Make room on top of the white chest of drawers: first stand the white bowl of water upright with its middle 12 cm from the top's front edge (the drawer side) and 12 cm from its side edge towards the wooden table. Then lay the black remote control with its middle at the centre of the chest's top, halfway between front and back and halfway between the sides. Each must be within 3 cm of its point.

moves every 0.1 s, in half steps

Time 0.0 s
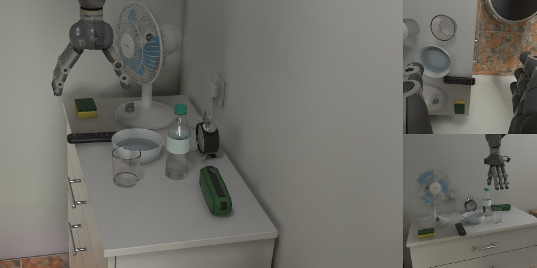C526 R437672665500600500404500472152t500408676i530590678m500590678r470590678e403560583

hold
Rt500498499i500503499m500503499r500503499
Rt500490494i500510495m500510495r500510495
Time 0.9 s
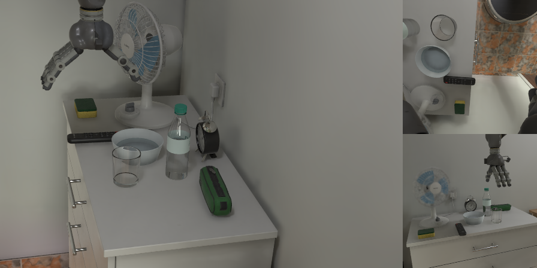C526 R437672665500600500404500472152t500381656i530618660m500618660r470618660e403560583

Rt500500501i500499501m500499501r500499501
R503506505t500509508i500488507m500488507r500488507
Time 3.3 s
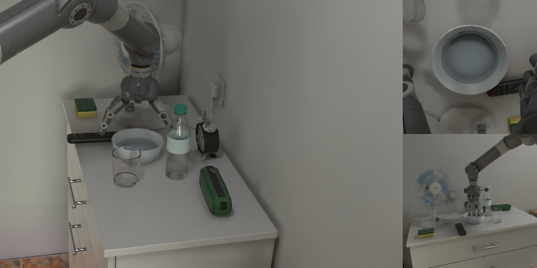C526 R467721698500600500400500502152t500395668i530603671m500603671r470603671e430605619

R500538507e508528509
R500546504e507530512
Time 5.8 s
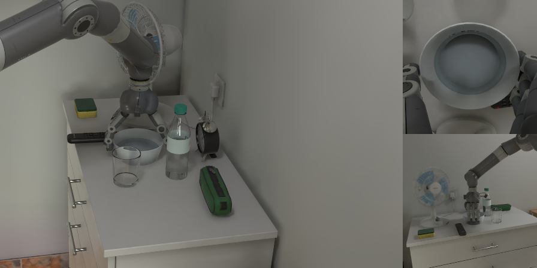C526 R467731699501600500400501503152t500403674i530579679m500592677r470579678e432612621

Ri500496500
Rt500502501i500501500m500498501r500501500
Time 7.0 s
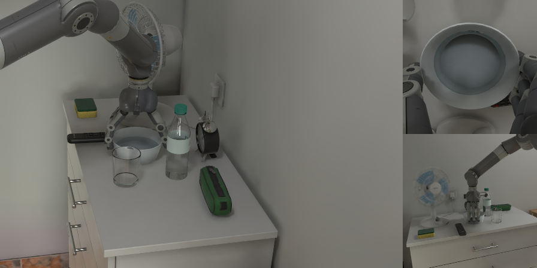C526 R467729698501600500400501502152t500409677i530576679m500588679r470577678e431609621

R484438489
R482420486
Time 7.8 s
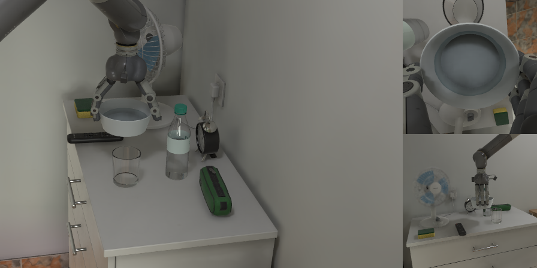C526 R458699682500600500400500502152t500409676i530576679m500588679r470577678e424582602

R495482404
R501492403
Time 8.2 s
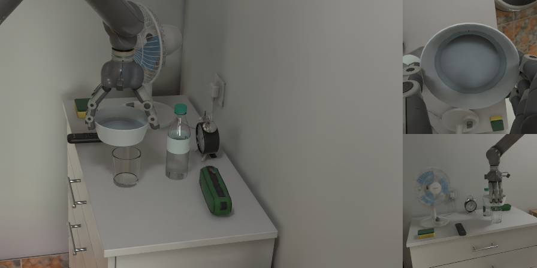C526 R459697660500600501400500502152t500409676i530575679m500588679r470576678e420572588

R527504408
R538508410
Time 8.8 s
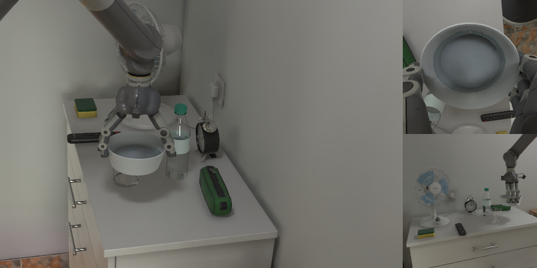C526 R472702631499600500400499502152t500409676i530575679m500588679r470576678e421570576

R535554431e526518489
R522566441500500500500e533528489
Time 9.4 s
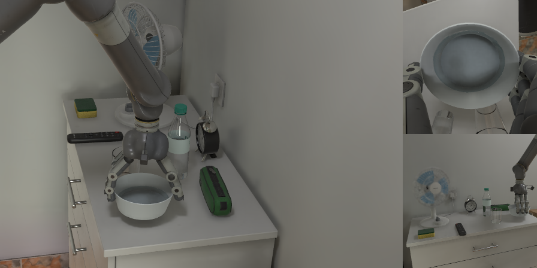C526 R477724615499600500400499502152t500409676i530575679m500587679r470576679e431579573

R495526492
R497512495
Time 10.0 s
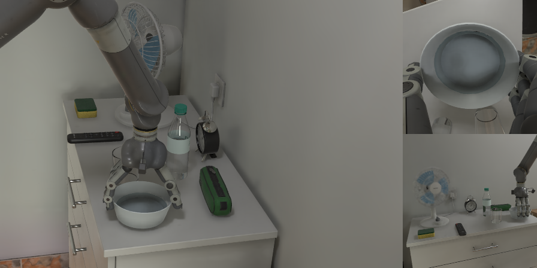C526 R477728614499600500400499502152t500409676i530575679m500587679r470576679e433580574

hold
hold
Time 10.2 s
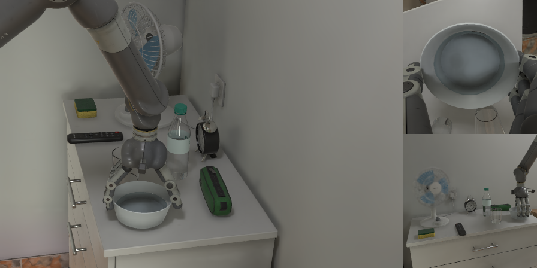C526 R477728614499600500400499502152t500409676i530575679m500587679r470576679e433580574

hold
Rt500521507i500487503
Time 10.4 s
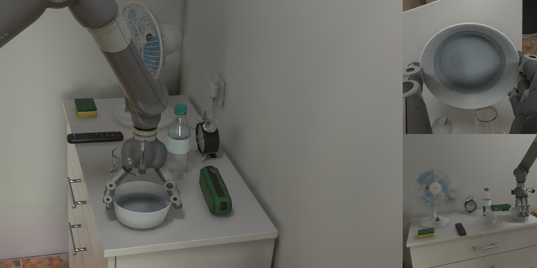C526 R477728614499600500400499502152t500409676i530575679m500587679r470576679e433580574

hold
R500502500
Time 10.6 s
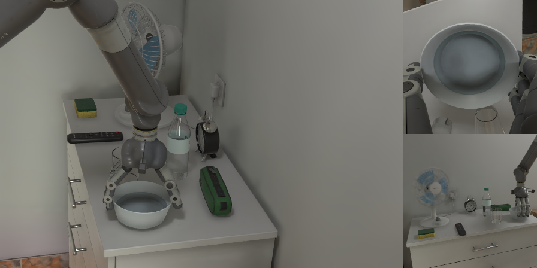C526 R477728614499600500400499502152t500408676i530575679m500587679r470576679e433580574

R500508500
R498510501
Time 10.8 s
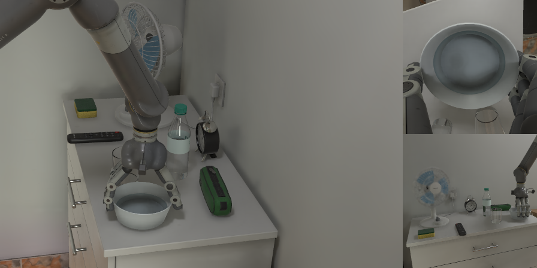C526 R477729614499600500400499502152t500408676i530575679m500587679r470576679e433581574

R498510501501502497500
R497508499
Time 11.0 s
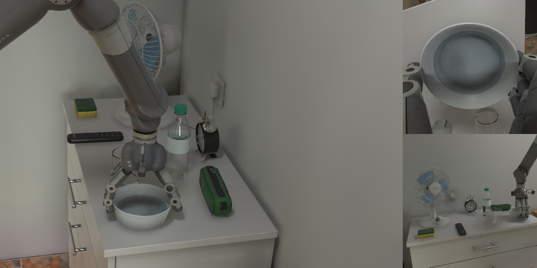C526 R477731614500600500400500503152t500408676i530575679m500587679r470576679e433582575

R497502499500500500500
hold
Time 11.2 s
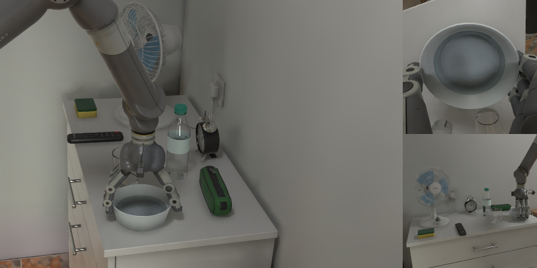C526 R477731614501600500400501503152t500408676i530575679m500587679r470576679e433581575

hold
Rt500519506i500488502m500490504r500488502
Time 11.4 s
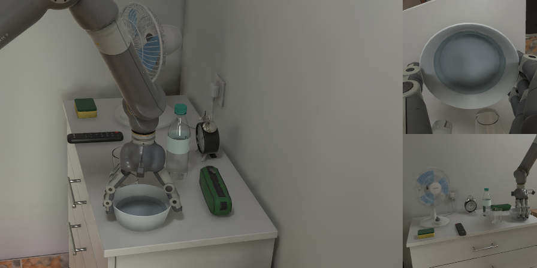C526 R477731614501600500400501503152t500408676i530575679m500587679r470576679e433581575

Rt500508503i500495501m500495502r500495501
Rt500499500i500501500m500501500r500501500
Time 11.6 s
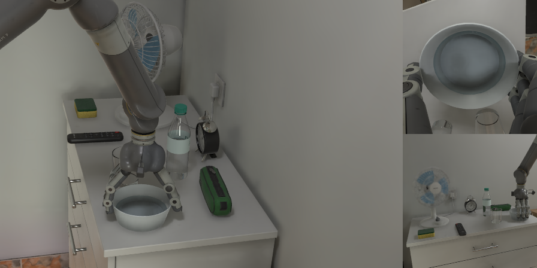C526 R477731614501600500400501503152t500407676i530575679m500587679r470576679e433581575

R502498499t500499499i500502500m500502499r500502500
Rt500498499i500503500m500503499r500503500
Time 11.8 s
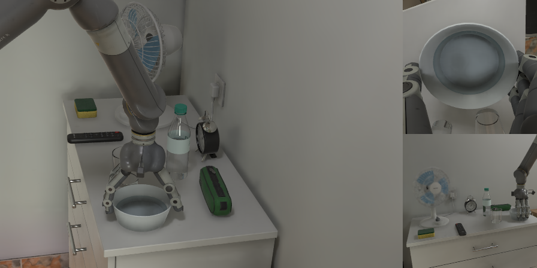C526 R477731614501600500400501503152t500405675i530576679m500589679r470577679e433581575

R500498500t500498498i500504500m500504498r500504500
R500496500t500491495i500512499m500510495r500512499
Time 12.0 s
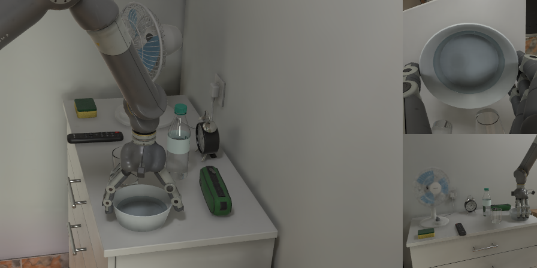C526 R477731614500600500400500503152t500404674i530578679m500590678r470580679e433581575

R500494500t500487491i500521493m500512493r500521493
R500488500t500492495i500519493m500508495
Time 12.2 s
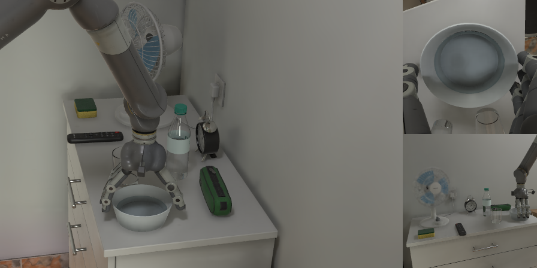C526 R477730614500600500400500503152t500399671i530589677m500597674r470590677e433581574

R498476501t500498499
R498458501
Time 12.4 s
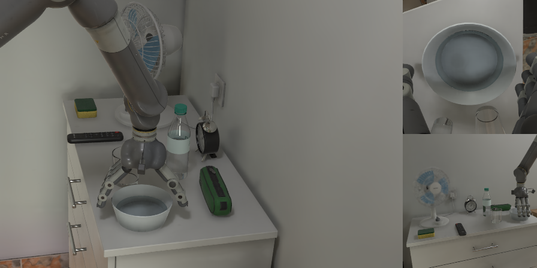C526 R477727614500600500400500503152t500395668i530599673m500601672r470599673e432580574

R499444503
R498440508499500503500
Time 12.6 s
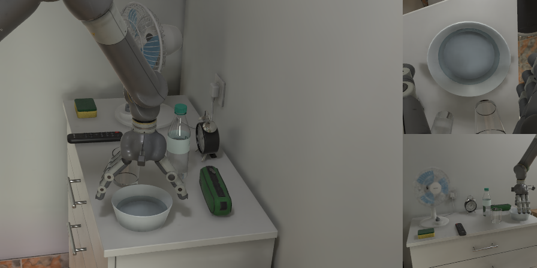C526 R477721614500600500400500503152t500396669i530601672m500601672r470600672e429576572

R494444513
R493458516
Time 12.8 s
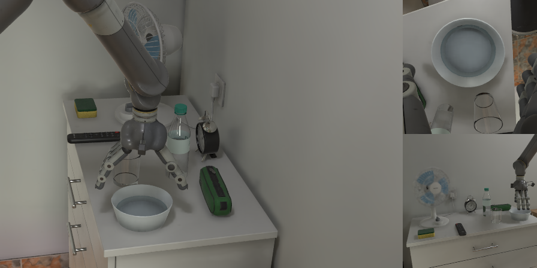C526 R476715616499600500400499503152t500396670i530601672m500601672r470600672e426573572

R494474513
R497488507
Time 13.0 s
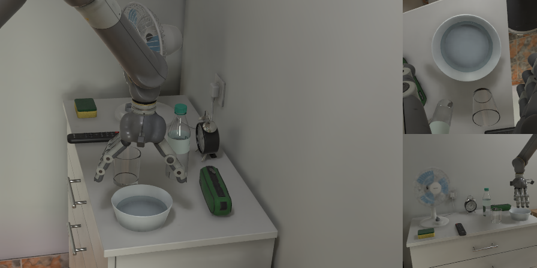C526 R475712617499600500400499503152t500396670i530601672m500601672r470600672e424572572

R501496502
hold
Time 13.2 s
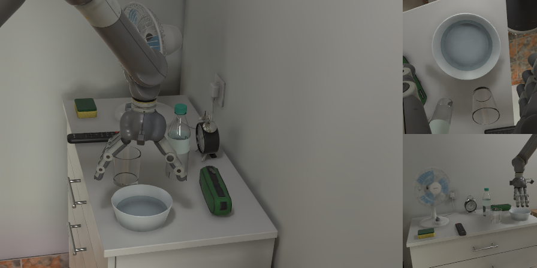C526 R475711618499600500400499503152t500396670i530601672m500601672r470600672e424571572

hold
R493498511500502500500t500507504i500496503m500496502r500497502
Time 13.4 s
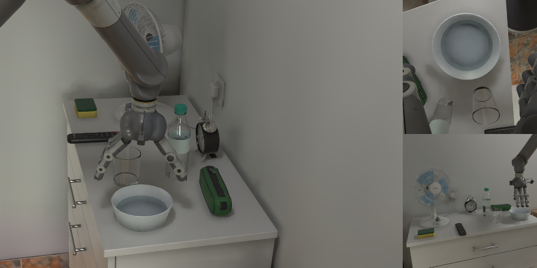C526 R475711618499600500400499503152t500396670i530601672m500601672r470600672e424572572

R486494527500506500500t500515506i500488506m500489506r500489506
R477488547500512500500i500487506m500489506
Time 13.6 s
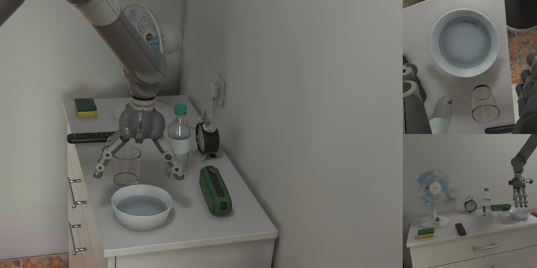C526 R474710620499600500400499505152t500402673i530597675m500597674r470597674e423571574

R468484562500518500500i500488503m500491504r500490504
R462482575500524500500t500501502i500489502m500491502r500490502
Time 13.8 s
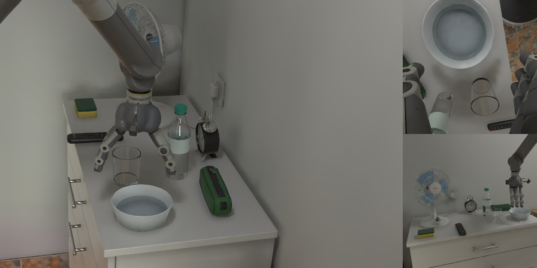C526 R471709627499600500401499512152t500410675i530588678m500590677r470590677e421570577

R459482582500530500500t500498501i500488500m500486501r500487501
R459484582500532500500t500501500i500488500m500488500r500488500
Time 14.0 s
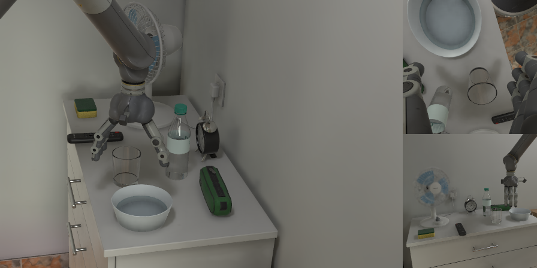C526 R466707636499600500403499524151t500408676i530580679m500583679r470582679e419570583

R461488578500532500500t500509500i500489500m500489500r500489500
R464490574500532500500t500512500i500489500m500489500r500489500
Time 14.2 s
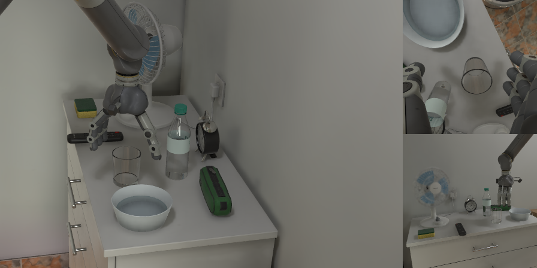C526 R462705645499600500407499536140t500412676i530573678m500575678r470574678e417569588

R466492570500532500500t500511500i500489500m500489500r500489500
R468496569500534500500t500510500i500489500m500489500r500489500
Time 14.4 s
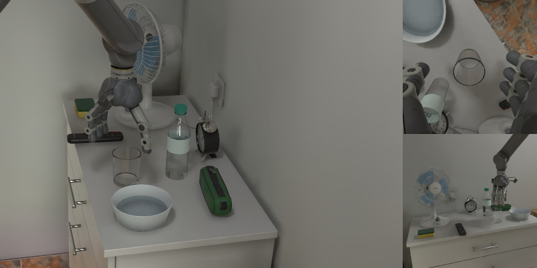C526 R458704653499600500412500548125t500419676i530566678m500568678r470568678e415570593

R468498569500534500500t500510500i500489500m500489500r500489500
R471500570502532499500t500510500i500489500m500489500r500489500
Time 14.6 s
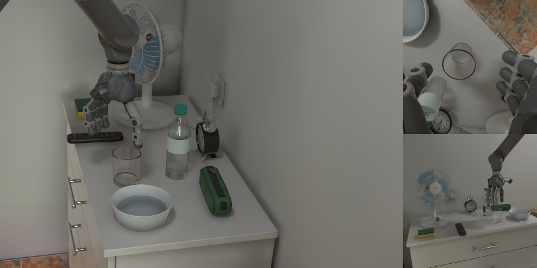C526 R454704661499600500419500559113t500425677i530560678m500562678r470561678e413571598

R469502568502532499500t500511499i500488500m500489500r500489500
R469504568500532500500t500511499i500490500m500489500r500489500
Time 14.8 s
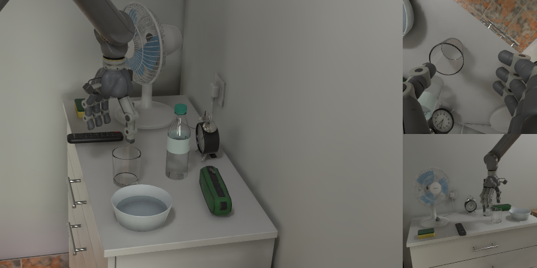C526 R451704669500600500428500569101t500431677i530553678m500555678r470554678e412572603

R469508571500532500500t500511500i500495500m500495500r500495500e492520545
R469512571500532500500t500511500i500497500m500495500r500495500e493524546
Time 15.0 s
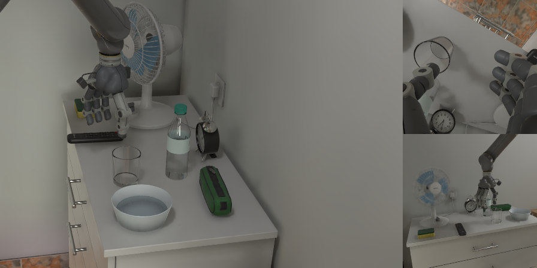C526 R447705677500600500437500578089t500437676i530548678m500549678r470549678e411575609

R467514572500534500500t500512500e488526550
R464520579502534499500t500511500
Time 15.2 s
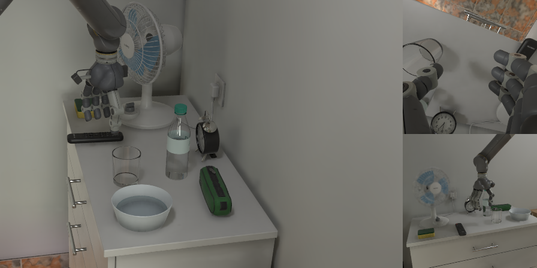C526 R444707685499600500448500585081t500443676i530547678m500548678r470547678e409578615

R463526581502532499500t500501500i500498500m500498500r500498500
R463530581500530500500t500508499i500494499m500494499r500494499
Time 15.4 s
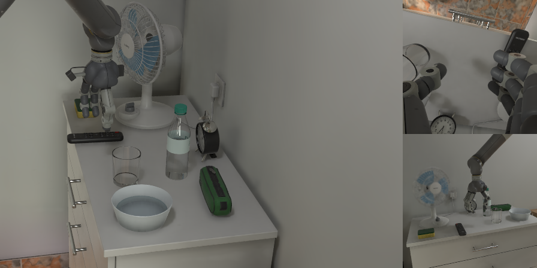C526 R439710694500600500459500591076t500448676i530547678m500547678r470546678e408582622

R465536583500526500500t500501500i500499500m500499500r500499500
R468546581502518499500t500509499i500497499m500496499r500497499
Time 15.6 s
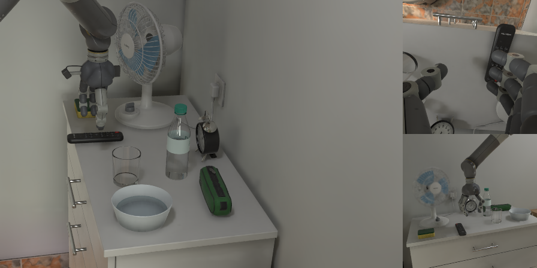C526 R435714704499600499470501595070t500450676i530543678m500544678r470543678e406588629

R475554577502512499500t500502500i500503500m500502500r500503500
R483558564t500501500m500502500
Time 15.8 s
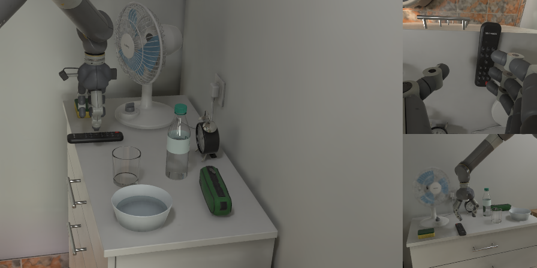C526 R432720712499600499475501597067t500453676i530543678m500543678r470543678e404596636

R493558549
R500546531
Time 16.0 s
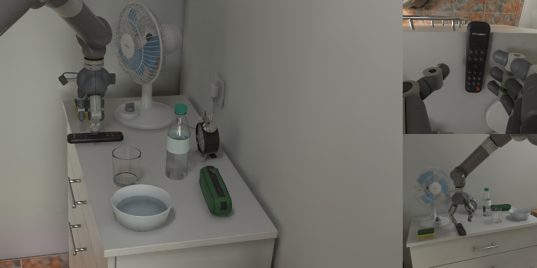C526 R431726718499600499475501597069t500452676i530546678m500545678r470546678e404604641

R503530517
R504514507
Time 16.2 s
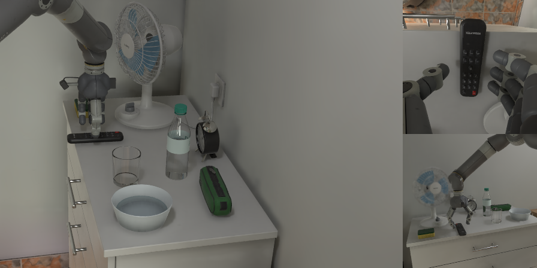C526 R431730720500600499475501597070t500452676i530546678m500546678r470546678e404608643

hold
hold
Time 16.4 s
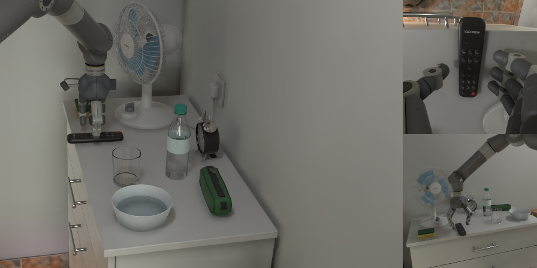C526 R432731721500600500475500597070t500452676i530546678m500546678r470546678e404608643

R499500498
hold
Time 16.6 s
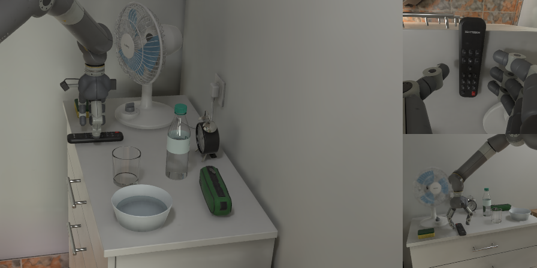C526 R432731721500600500475500597070t500452676i530546678m500546678r470546678e404608643

R501504502
R501508502
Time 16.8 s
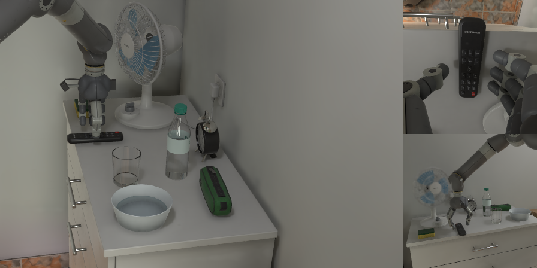C526 R432731721500600500475500597070t500452676i530546678m500546678r470546678e404608643

R501510502
R501510502
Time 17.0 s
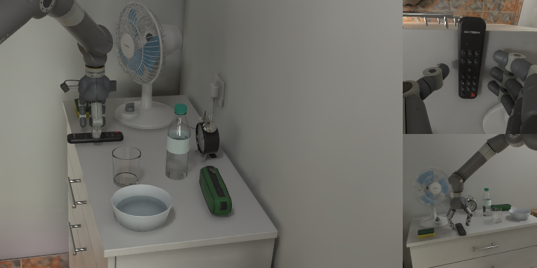C526 R432732721500600500475500597070t500452676i530546678m500546678r470546678e404609643

R500510500502502499500
R500510500
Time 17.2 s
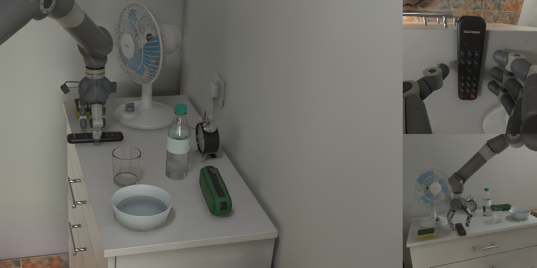C526 R432733721500600500475500597070t500452676i530546678m500546678r470546678e404610643

R500510500
R501510502
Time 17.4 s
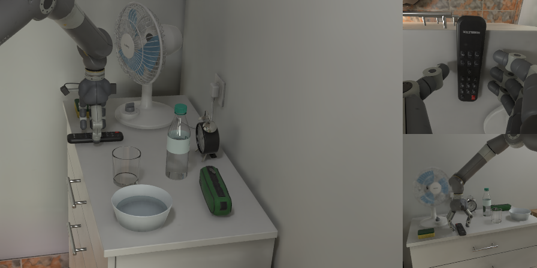C526 R432735721500600501476500597070t500452676i530546678m500546678r470546678e405610643

R500510500
R500510500
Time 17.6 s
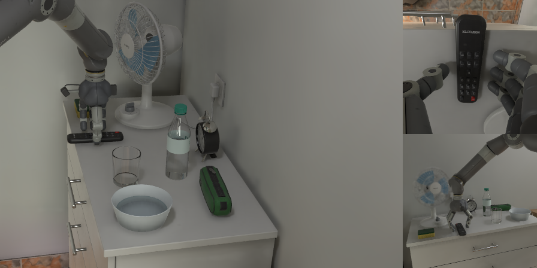C526 R432736721500600501476500597070t500452676i530546678m500546678r470546678e405611644

R500512500
R500510500
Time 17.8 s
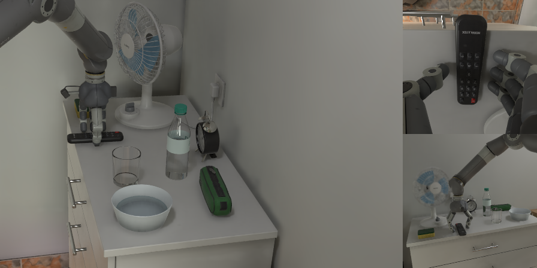C526 R432737721500600500475500597070t500452676i530546678m500546678r470546678e405612644

hold
R500500500
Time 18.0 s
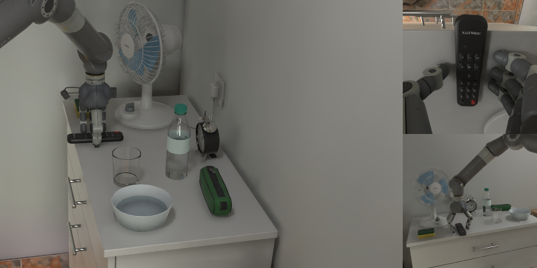C526 R432738721500600501475499597070t500452676i530546678m500546678r470546678e405612644

hold
hold
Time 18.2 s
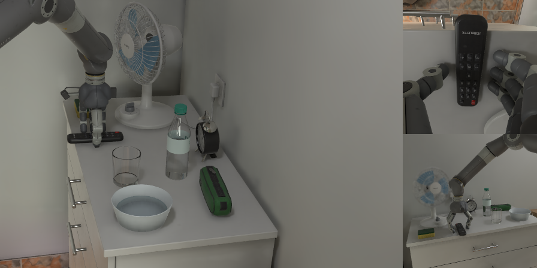C526 R432738721500600501475499597070t500452676i530546678m500546678r470546678e405612644

Rt500504500i500496500m500496500r500496500
Rt500505500i500495500m500495500r500495500
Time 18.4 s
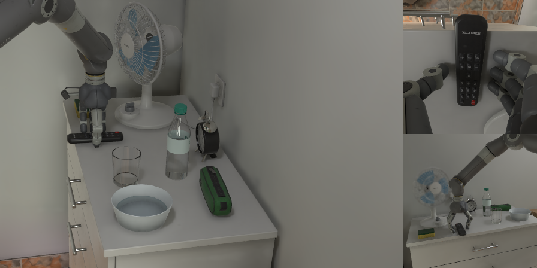C526 R432738721500600501475499597069t500452676i530546678m500545678r470546678e405612644

hold
Rt500505500i500495500m500495500r500495500
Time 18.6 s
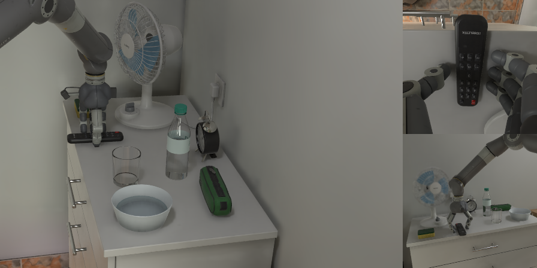C526 R432738721500600501475500597063t500455676i530542678m500542678r470542678e405612644

Rt500505500i500495500m500495500r500495500
Rt500505500i500495500m500495500r500495500
